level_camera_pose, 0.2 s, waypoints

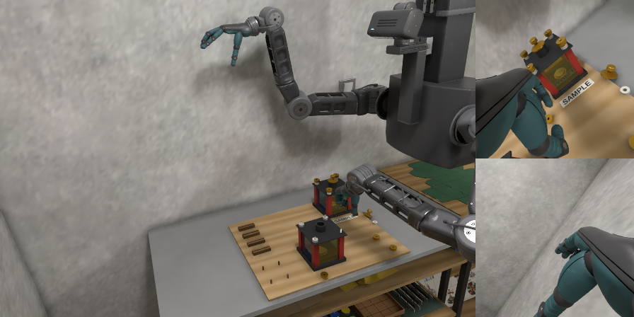R -77 121 1204, -58 80 -13, -78 -59 -19, 96, tips 15 -12 123, 21 106 124, 4 106 125, -13 107 122. L 342 714 1072, -1 100 0, 20 0 -98, 20, tips 17 -22 106, 17 -71 107, 7 -44 74, -10 -40 66. Base. Camera 830, -4 39 92, 99 10 0
R481530551442580487422441481096t500500500i500500500m500500500r500500500 L586679518499600500520500402020t500500500i500500500m500500500r500500500 B500500500

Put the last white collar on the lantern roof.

L588680519499600500503500400020m500501499
